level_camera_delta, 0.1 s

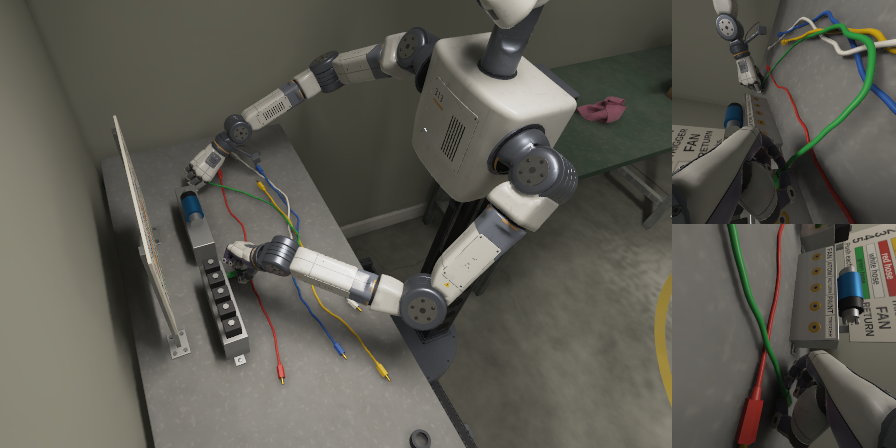R -346 1024 1000, -65 75 13, -20 1 -98, 3, tips 18 33 106, 20 58 107, 7 44 71, -9 40 63, -20 39 57. L -167 992 650, -46 86 -21, 41 0 -91, 0, tips 18 -36 105, 19 -52 107, 7 -45 63, -10 -42 56, -22 -42 51. Base. Camera 1026, 7 76 64, 100 -9 0

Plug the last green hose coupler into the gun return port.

R499485499500500500498t501515492i502485491m500500498r500500498l500500497 L497499498500500500501t502481489i504518488m500500500r500500500l501501500 B500500500
